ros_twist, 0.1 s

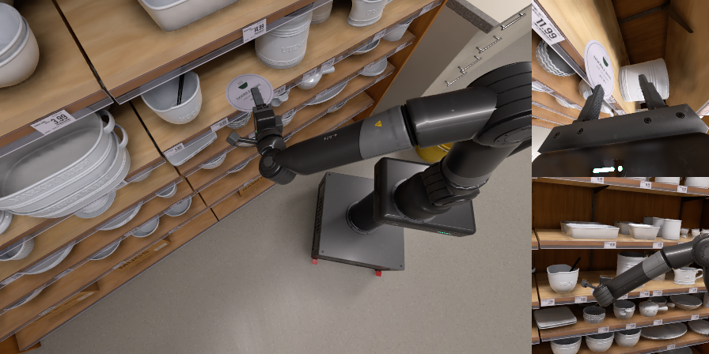R -34 -603 65, -89 -41 -17, -16 -6 99, 63. Camera 399 -500 624, -36 -6 -93, -18 98 0

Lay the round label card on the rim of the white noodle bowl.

twist: {linear: {x: 0.003, y: -0.006, z: -0.174}, angular: {x: -0.14, y: 0.30, z: -0.01}}
gripper: {position: 0.023}
